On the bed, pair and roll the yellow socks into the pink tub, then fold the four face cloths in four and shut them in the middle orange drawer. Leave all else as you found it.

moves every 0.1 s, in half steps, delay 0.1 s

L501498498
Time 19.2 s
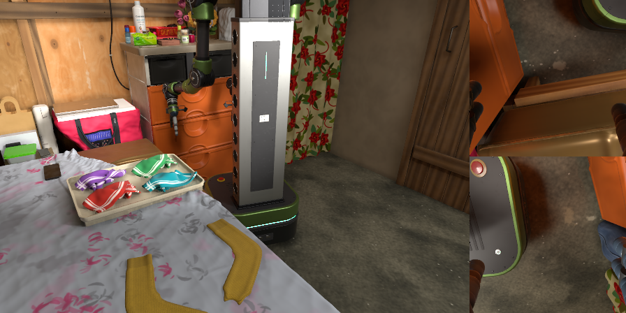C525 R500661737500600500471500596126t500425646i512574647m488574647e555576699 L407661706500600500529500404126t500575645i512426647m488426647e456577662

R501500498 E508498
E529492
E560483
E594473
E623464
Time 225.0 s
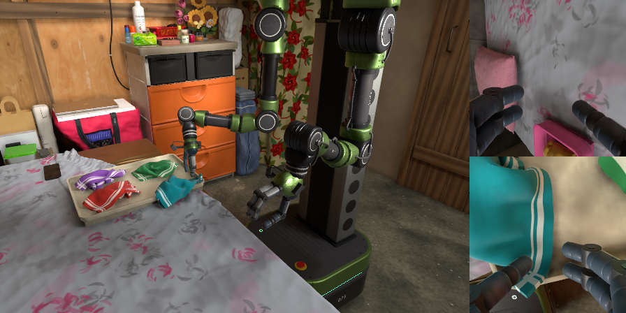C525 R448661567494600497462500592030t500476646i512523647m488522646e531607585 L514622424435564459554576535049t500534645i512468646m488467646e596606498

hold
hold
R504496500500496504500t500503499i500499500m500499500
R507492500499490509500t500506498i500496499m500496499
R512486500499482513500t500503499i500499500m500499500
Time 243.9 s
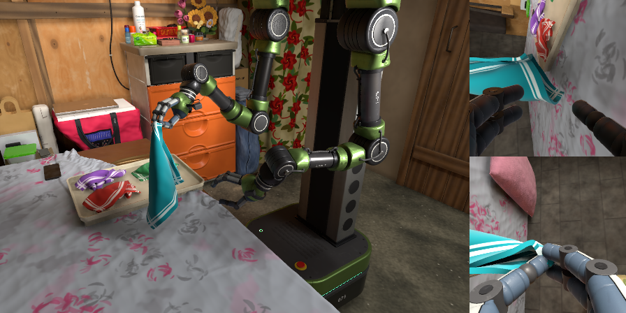C525 R438578491454517413492402485000t500494646i512503647m488504647e517605575 L485635478409531528530595492049t500533645i512468646m488467646e609604500

L494494517528486501500t500496500i500504500m500505500
L491494523532484501500t500496500i500504500m500505500
L490494524535482500500t500499500i500500501m500501500
L492494525537480501500t500493499i500505499m500505499
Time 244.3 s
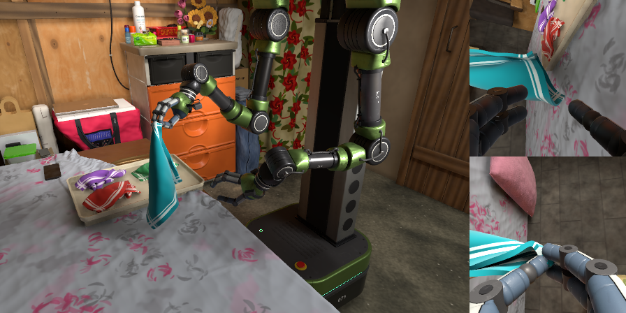C525 R438578491454517413492402485000t500494646i512503647m488504647e517605575 L483634481407526526529595508039t500529645i512473646m488473646e609604500

L492494525538480500500t500498500i500502500m500501500
L492494525538480500500t500494499i500505499m500505499
L490494524539480501500t500501501i500499501m500499501
L490494524539480501500i500500501m500500501
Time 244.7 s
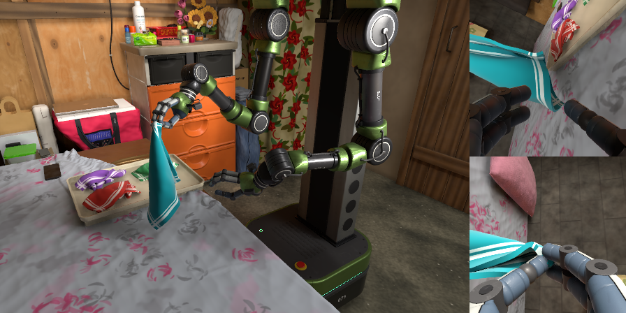C525 R438578491454517413492402485000t500494646i512503647m488504647e517605575 L481633485404521520527591531031t500524645i512476646m488476646e611604499

L488494523538480502500
L490496524537482501500
L488496523537482501500
L488496523539480501500
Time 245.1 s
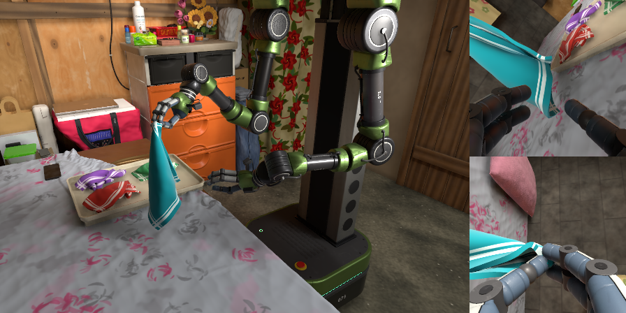C525 R438578491454517413492402485000t500494646i512503647m488504647e517605575 L479633489402517513521582553034t500526646i512475647m488475647e612604498

L489496522539480501500
L491496523539480501500
L491496523538480500500
L491496523537480501500
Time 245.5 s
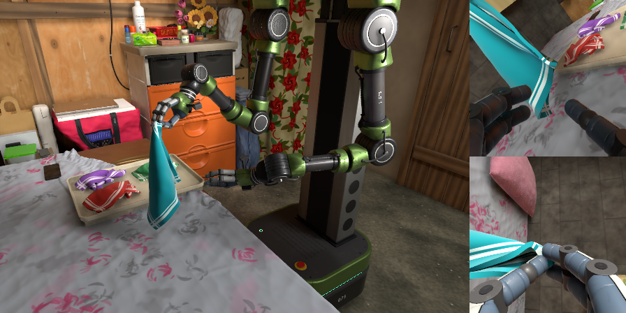C525 R438578491454517413492402485000t500494646i512503647m488504647e517605575 L477632492401515505514569571034t500526646i512475647m488475647e614603497

L489498522537480501500
L489498522538480502500
L489498522539482501500
L489498522539482505500
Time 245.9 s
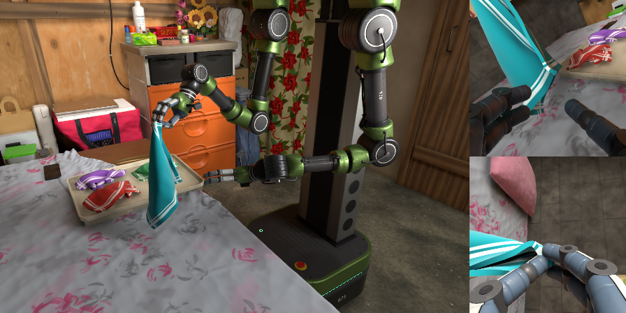C525 R438578491454517413492402485000t500494646i512503647m488504647e517605575 L475632495401514497504552585034t500526646i512475647m488475647e614603494

L486498519537482509500
L481500516538482511500
L475500510537482513500
L468502506537482513500
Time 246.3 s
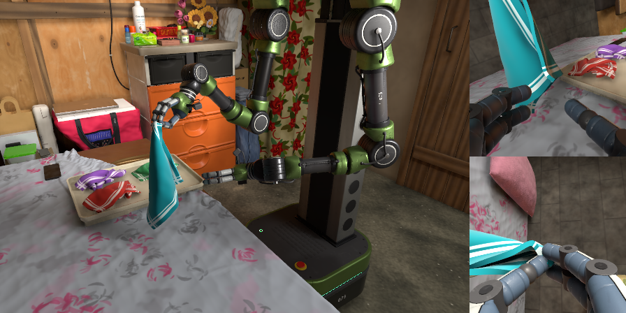C525 R438578491454517413492402485000t500494646i512503647m488504647e517605575 L472632498401511489493533594034t500526646i512475647m488475647e613604492

L465502504536482515500
L464502501534482514500
L465502500531484514500
L471500498526486511500
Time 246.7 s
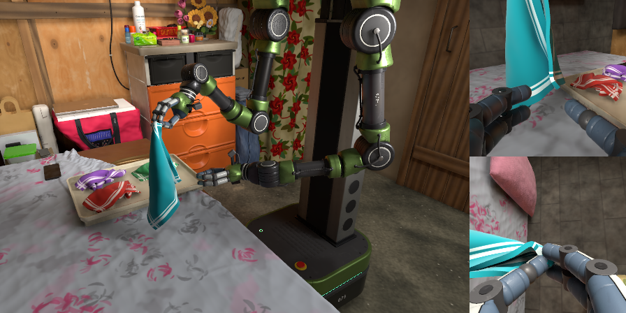C525 R438578491454517413492402485000t500494646i512503647m488504647e517605575 L467632498402506481482512598034t500526646i512475647m488475647e607605491

L476500497521488508500
L486500501
L493500500508496502500
hold
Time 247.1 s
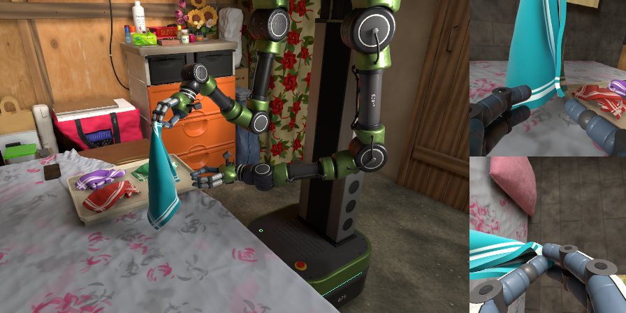C525 R438578491454517413492402485000t500494646i512503647m488504647e517605575 L463632498403504475475501597034t500526646i512475647m488475647e604606490

hold
hold
hold
hold
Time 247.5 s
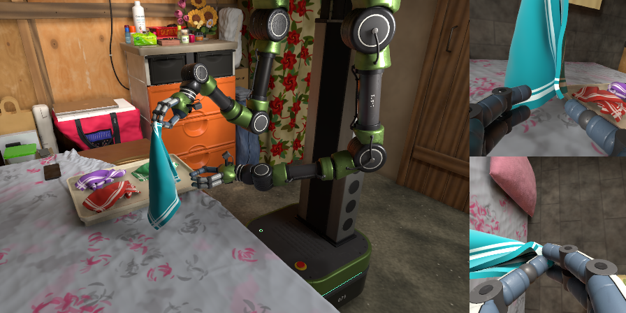C525 R438578491454517413492402485000t500494646i512503647m488504647e517605575 L463632498403504475475500597034t500526646i512475647m488475647e604606490

hold
hold
hold
hold
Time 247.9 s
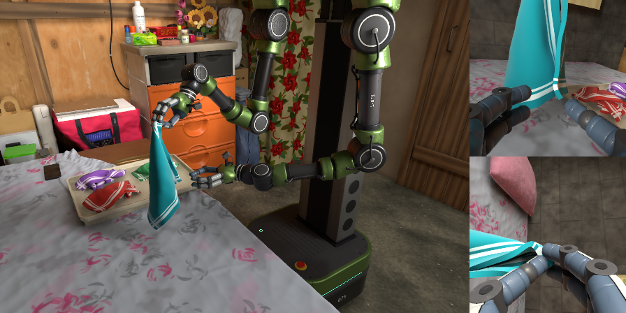C525 R438578491454517413492402485000t500494646i512503647m488504647e517605575 L463632498403504475475500597034t500526646i512475647m488475647e604606490

hold
hold
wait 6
L496498500
L489500498
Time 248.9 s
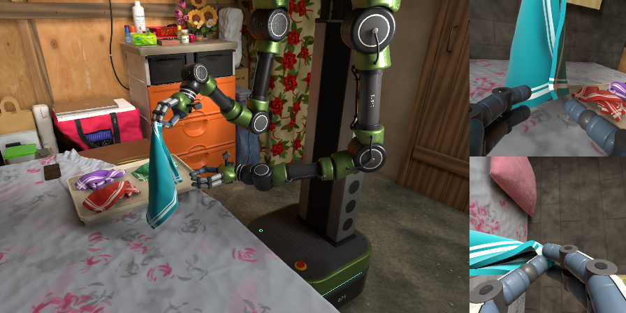C525 R438578491454517413492402485000t500494646i512503647m488504647e517605575 L462632498403504475475500597034t500526646i512475647m488475647e604606490

L479500496
L472500497
L465500495
L463500496
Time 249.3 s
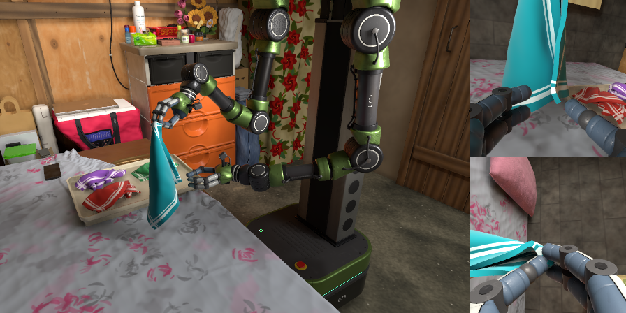C525 R438578491454517413492402485000t500494646i512503647m488504647e517605575 L458632497403504475475500597034t500526646i512475647m488475647e600606491

L464502494499500502500
L463500496
L470500496
L476500497
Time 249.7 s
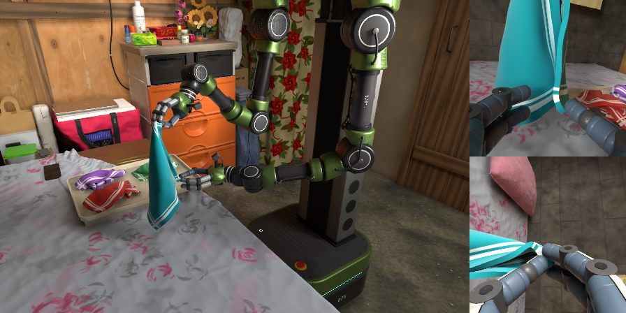C525 R438578491454517413492402485000t500494646i512503647m488504647e517605575 L452633496403503475475500597034t500526646i512475647m488475647e593607491

hold
hold
hold
hold
Lt500495500i500506500m500506500
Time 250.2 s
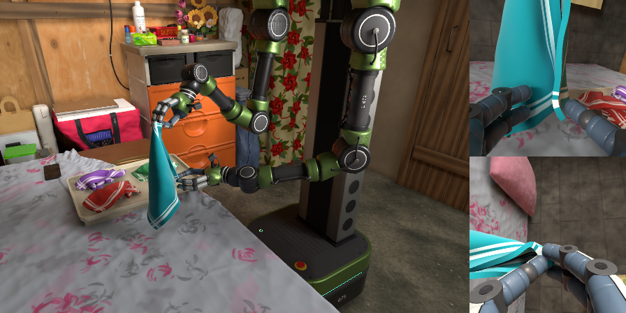C525 R438578491454517413492402485000t500494646i512503647m488504647e517605575 L450633496403503475475500597034t500526646i512475647m488475647e592607491

hold
Lt500495500i500506500m500506500
Lt500495500i500506500m500506500
Lt500495500i500506500m500506500
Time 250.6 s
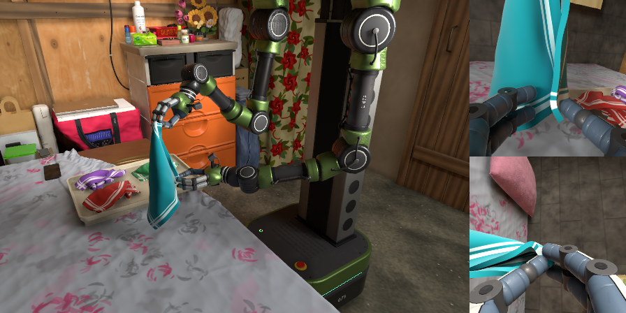C525 R438578491454517413492402485000t500494646i512503647m488504647e517605575 L450633496403503475475500597022t500521646i512481647m488482647e592607491

Lt500495500i500506500m500506500
Lt500495500i500506500m500506500
Lt500495500i500506500m500506500
Lt500495500i500506500m500506500
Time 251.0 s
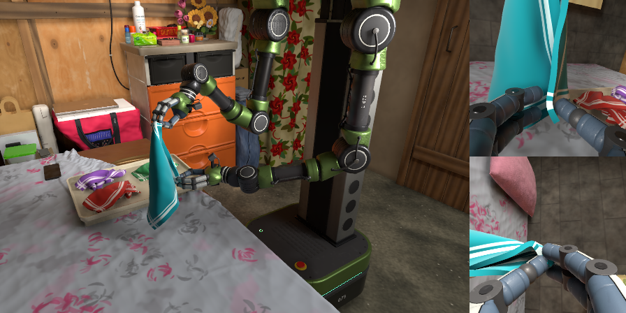C525 R438578491454517413492402485000t500494646i512503647m488504647e517605575 L450633496403503475475500597009t500515646i512488647m488488647e592607491

Lt500495500i500506500m500506500
Lt500495500i500506499m500507499
Lt500495500i500506499m500507499
L500498500t500494500i500506500m500506500
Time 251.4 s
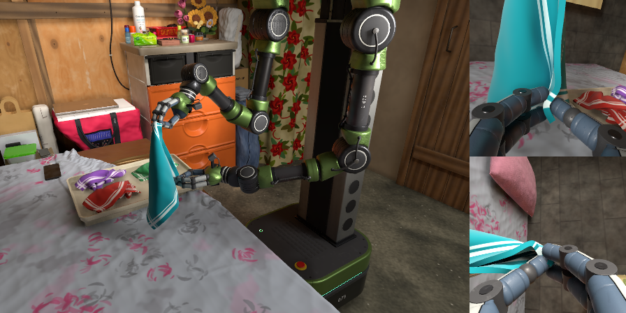C525 R438578491454517413492402485000t500494646i512503647m488504647e517605575 L450633496403503475475500597000t500510646i512494647m488494647e592607491

Lt500493499i500506499m500506499
Lt500487494i500510495m500510495
Lt500476487i500519490m500520490
Lt500469480i500525486m500526485
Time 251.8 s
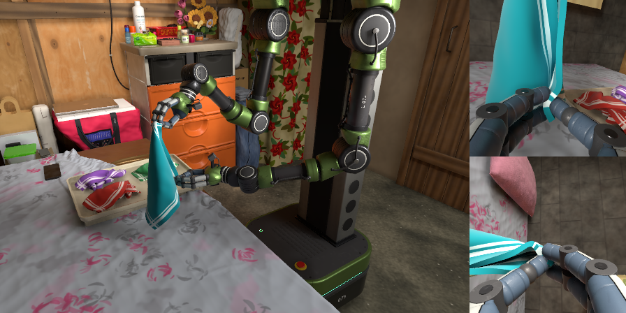C525 R438578491454517413492402485000t500494646i512503647m488504647e517605575 L450633496403503475475500597000t500508646i512495647m488496648e592607491

L502498501
hold
hold
hold
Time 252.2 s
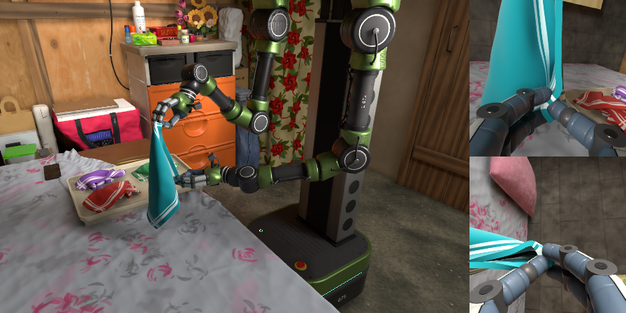C525 R438578491454517413492402485000t500494646i512503647m488504647e517605575 L450633496403503475475500597000t500507645i512496647m488498647e592607491

hold
hold
hold
hold
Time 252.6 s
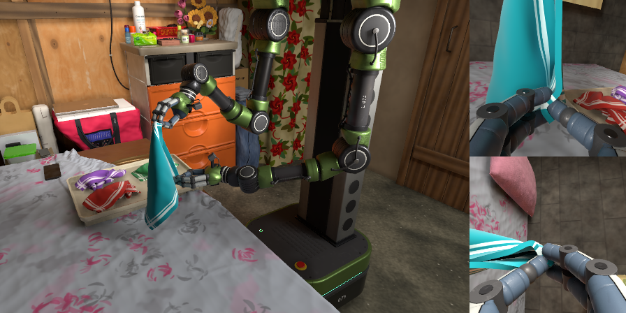C525 R438578491454517413492402485000t500494646i512503647m488504647e517605575 L450633496403503475475500597000t500507645i512496647m488498647e592607491

hold
hold
hold
hold
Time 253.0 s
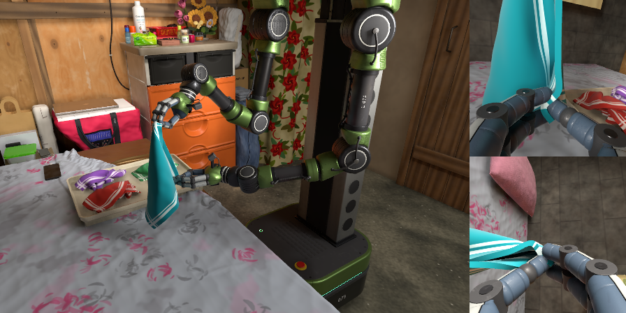C525 R438578491454517413492402485000t500494646i512503647m488504647e517605575 L450633496403503475475500597000t500507645i512496647m488498647e592607491

hold
hold
hold
hold
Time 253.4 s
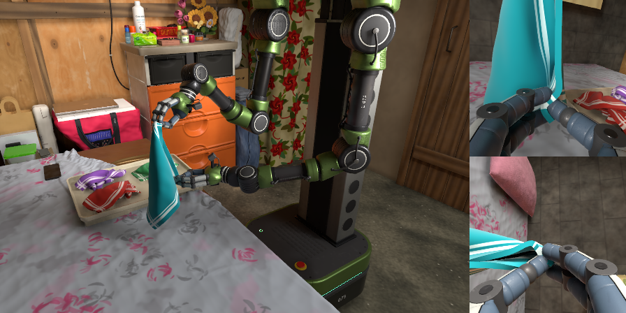C525 R438578491454517413492402485000t500494646i512503647m488504647e517605575 L450633496403503475475500597000t500507645i512496647m488498647e592607491

hold
hold
hold
L502498501498500499500
R502500501497502493500 L504498498497502498500
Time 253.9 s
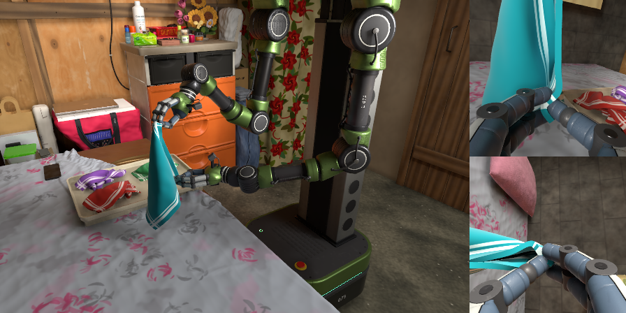C525 R438578491454517413492402485000t500494646i512503647m488504647e517605575 L450633496403503475475500597000t500507645i512496647m488498647e592607491

R501500503494502487500 L508498495493502496500
R502500504490504478500 L513498494489502495500
R504500505487504471500 L517496492485502493500
R506500506482506464500 L518494490482502491500
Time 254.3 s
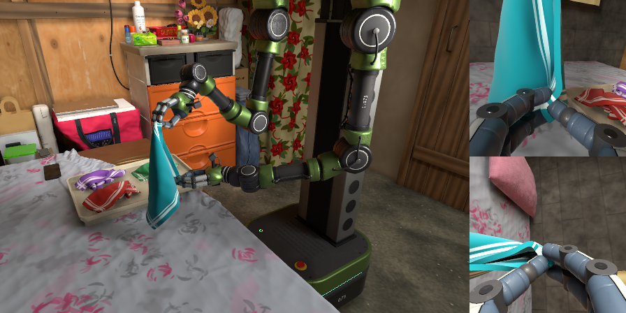C525 R438578492454518413481402489000t500494646i512503647m488504647e516605575 L452633495403504476476506597000t500507645i512496647m488498647e594607491

R506502506480508460500 L522494487480502490500
R505502508478508459500 L522492487480502490500
R505504508478508459500 L523492486480500490500t500472483
R506504509479506457500 L522492483478500489500
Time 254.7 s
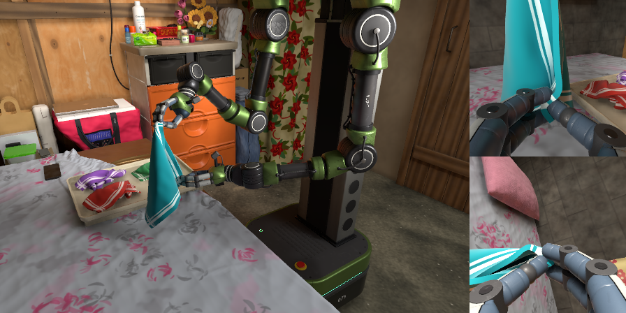C525 R439579493455519413459409501000t500494645i512503647m488504647e515605576 L455632493403507477478517596000t500507645i512496647m488498647e597607491

R506504509479506457500 L524492484477502491500
R507504507479506457500 L522490483477502491500
R506506509479508457500 L522490483478502489500
R509506508479508457500 L523490481478502489500
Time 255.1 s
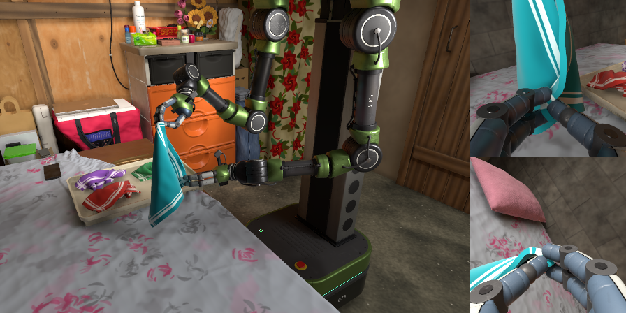C525 R440580494456520412439422513000t500494645i512503647m488504647e515605577 L459631490403510477481530593000t500507645i512496647m488498647e601606492

R508506510479508457500 L523488481478502489500
R509506508478508459500 L525488482480500490500
R509506508478508459500 L525488482480500490500
R509508508479508457500 L524490480478502489500
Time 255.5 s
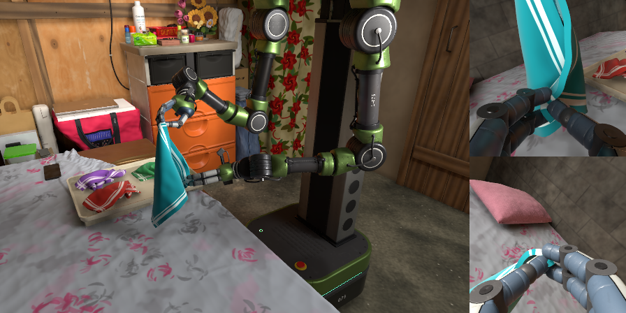C525 R441581495457521412423441524000t500494645i512503647m488504647e517606578 L462629488404513476483542589000t500507645i512496647m488498647e605606492

R511506509480508455500 L524488480477502488500
R510508511482508456500 L524486480477504488500
R511508509482510456500 L525486478478504486500
R513508510483510455500 L526484476478504486500
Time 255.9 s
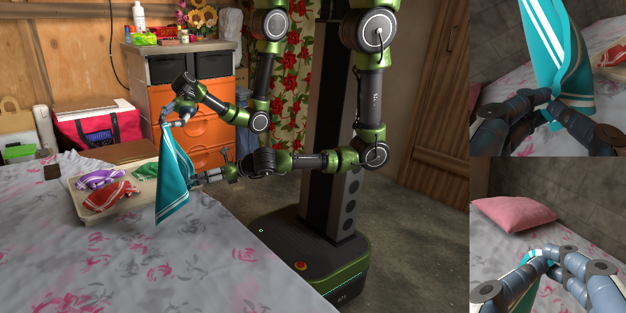C525 R442582497458523412413464533000t500494645i512503647m488504647e520606580 L466627484404517476489553584000t500506645i512496647m488498647e607605493

R514508511483510455500 L526482476478504486500
R513510513485510456500 L526480476478504486500
R514512511485510456500 L527480474476504485500
R514512511485510456500 L527480474476502485500
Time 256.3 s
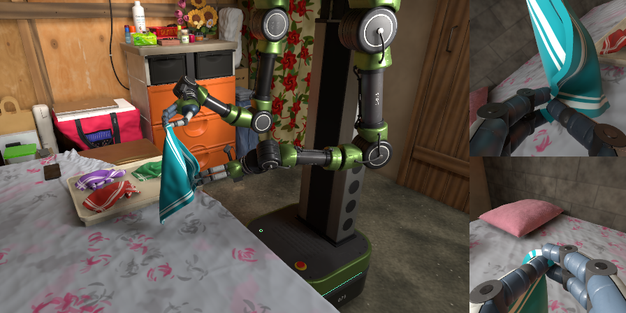C525 R444584498459526412409490540000t500494645i512503647m488504647e523607582 L470624480405521476495564577000t500506645i512497647m488498647e609605494

R514512511483510455500 L527480474476502485500
R516512512483510455500 L525478475478504486500
R514512511484508457500 L524480477480504487500
R511508509488506469500 L517484484485502491500
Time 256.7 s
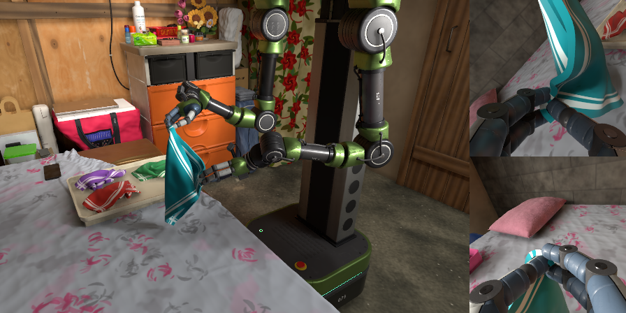C525 R446586500461529412412517544000t500495645i512503647m488504647e527607583 L474621476407526476502573568000t500506645i512497647m488498647e610604495

L511492490
hold
hold
hold
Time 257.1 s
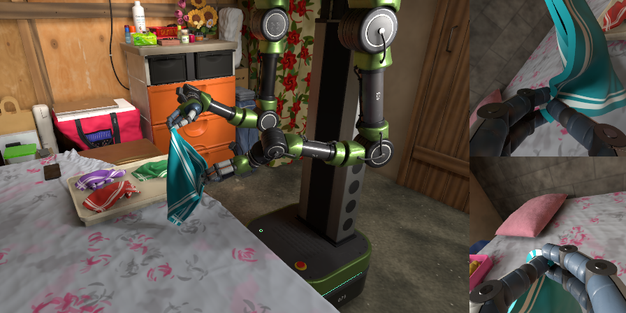C525 R447587501462529412414524545000t500495645i512503647m488504647e529607584 L476621475407527475504576565000t500506645i512497647m488498647e610604495

hold
hold
hold
R503498499
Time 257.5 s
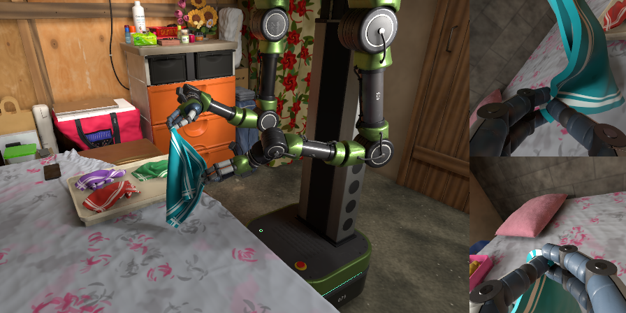C525 R447587501462529412414524545000t500495645i512503647m488504647e529607584 L476621475407527475504576565000t500506645i512497647m488498647e610604495

hold
hold
R507502504497504486500 L509494494493502496500
R509508508491506473500 L515488488485504491500
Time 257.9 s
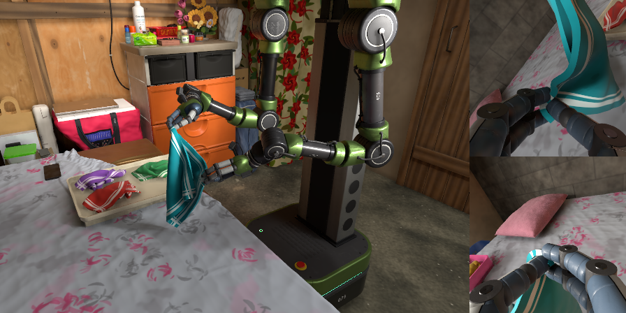C525 R447587501462529412415525545000t500495645i512503647m488504647e529607584 L476620475407527475505576565000t500506645i512497647m488498647e610604495

R513512510486508461500 L518484483480504487500
R515514509485510456500 L519482481478504486500
R514516508485512456500 L519482481481504489500
R514516508487516457500 L518484483485506491500
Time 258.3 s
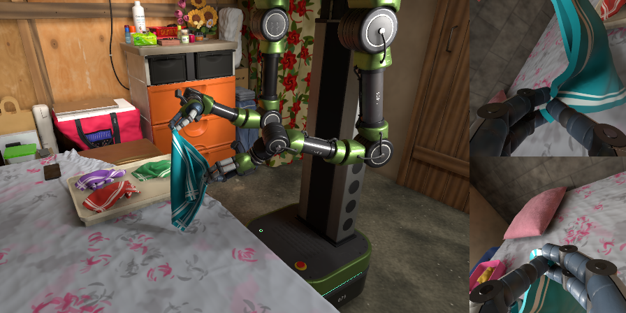C525 R449589502465531412425547547000t500495645i512503647m488504647e534607586 L479618472409531474512582556000t500506645i512497647m488498647e610604496

R514516508487516457500 L518484483486506492500
R515516509489518456500 L518484483489506491500
R515516509489518456500 L515484483489504491500
R515518507489518456500 L515486483489504491500
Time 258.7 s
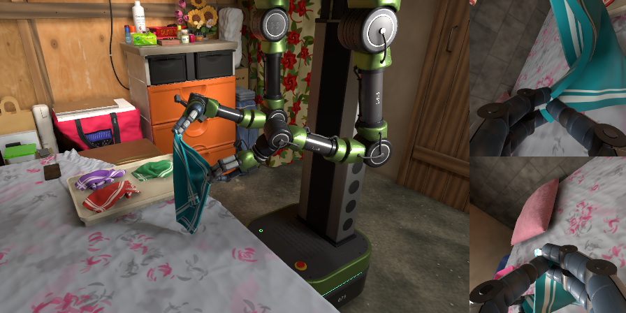C525 R451593504465535413444566550000t500495645i512503647m488504647e540606588 L481616469409534475518585550000t500506645i512497647m488498647e609605496

R515518507487518457500 L514486485489504491500
R515520507487516457500 L517486484489506491500
R515520507488516458500 L516488486491506492500
R515520507489516456500 L516486486490506494500
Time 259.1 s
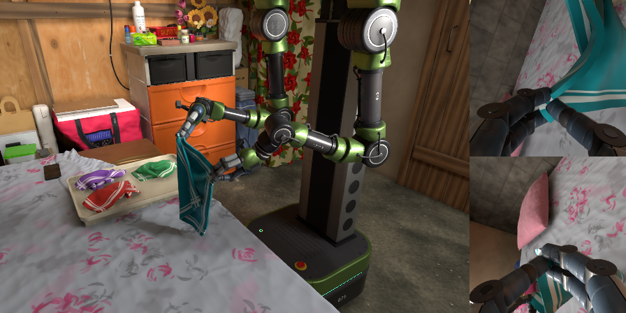C525 R453596504466538414467581549000t500495645i512503647m488504647e546605590 L484614467410537475524587544000t500506645i512497647m488498647e608605497

R513520506489518456500 L513488487488506493500
R513522506489518456500 L513488487489506491500
R513522506489518456500 L513488487489504491500
R515522507489518456500 L513486487489504491500
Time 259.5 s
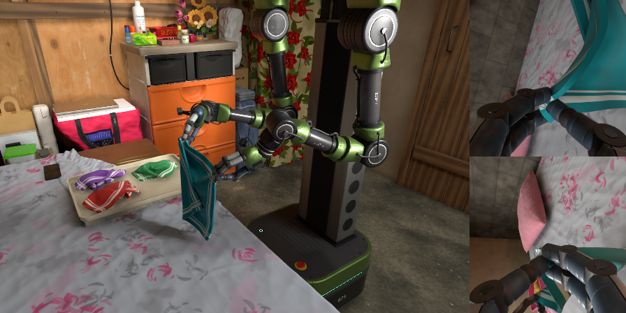C525 R455600505467542415493588547000t500495645i512503647m488504647e551604593 L486612464411540476529588538000t500506645i512497647m488498647e606605497

R513522506489518456500 L512486488489504491500
R513522506488518458500 L510488487489506491500
R513524506488518458500 L509488489488506493500
R513524506488518458500 L509490489488506493500
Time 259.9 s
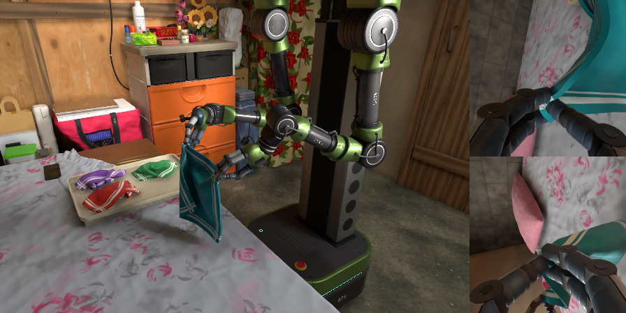C525 R457603506470545416519589541000t500495645i512503647m488504647e556603596 L487610462413542476534588532000t500506645i512497647m488498647e605605496

R514524504488516458500 L508490491491504492500
R512522503489516460500 L507490493491504492500
R510520504492512467500 L506492494493504493500
R508516502494510475500 L505494496493504496500
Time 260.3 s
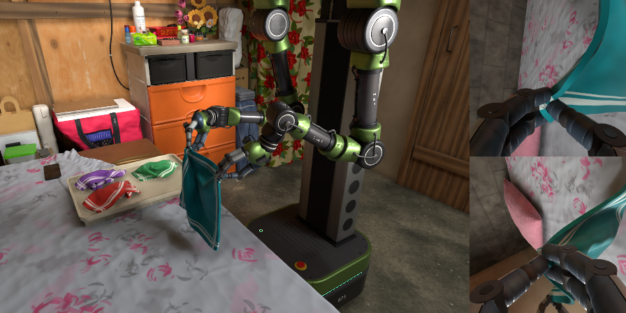C525 R459607507473546416542585533000t500495645i512503647m488504647e558602599 L489609461414545476539588527000t500506645i512497647m488498647e603606496

R506510501496506484500
hold
R502500501
L500498500
